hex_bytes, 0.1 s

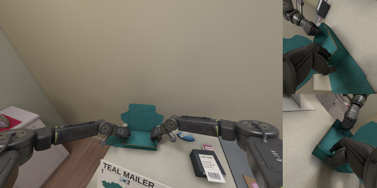R 95 605 347, 8 100 -1, -99 8 13, 3, tips 14 29 103, 14 51 104, 5 38 53, -8 36 47, -18 35 43. L -115 603 372, -1 95 31, -100 -1 -1, 22, tips 13 -20 104, 17 -54 105, 2 -55 105, -11 -57 102, -23 -59 91. Base. Camera 1450, 0 55 83, 100 0 0

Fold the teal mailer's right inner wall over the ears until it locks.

800800800800800800FFA800800800800800800800800800800800800800800800800800800800800800BE3800800800800800800800800800800800800800800800800800800
